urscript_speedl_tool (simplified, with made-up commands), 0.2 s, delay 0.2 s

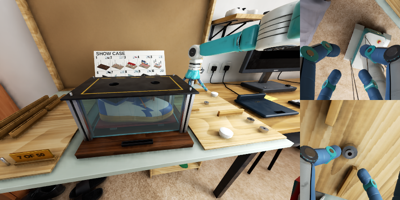R 246 247 580, 0 100 0, -21 0 -98, 35, tips 0 -25 123, 95 0 110, 0 24 123, -92 0 112. L -436 37 -22, 0 100 1, -10 -1 100, 40, tips 0 26 123, 26 0 123, 0 -27 124, -26 0 123. Base. Head -32 29. Camera 297, 0 48 88, 100 0 0

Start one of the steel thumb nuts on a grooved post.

right: speedl(in_tool([0.000, 0.002, 0.039, 0.00, 0.00, 0.00]), a=5)
right: rq_move(181)
right: set_thumb([0.000, 0.000, 0.000])
right: set_index([0.000, 0.000, 0.000])
right: set_middle([0.000, 0.000, 0.000])
right: set_ring([0.000, 0.000, 0.000])
left: speedl(in_tool([0.000, 0.000, 0.000, 0.00, 0.00, 0.00]), a=5)
left: rq_move(174)
left: set_thumb([0.000, 0.000, 0.000])
left: set_index([0.000, 0.000, 0.000])
left: set_middle([0.000, 0.000, 0.000])
left: set_ring([0.000, 0.000, 0.000])
set_base([0.000, 0.000, 0.00])
set_head([0.00, 0.00])
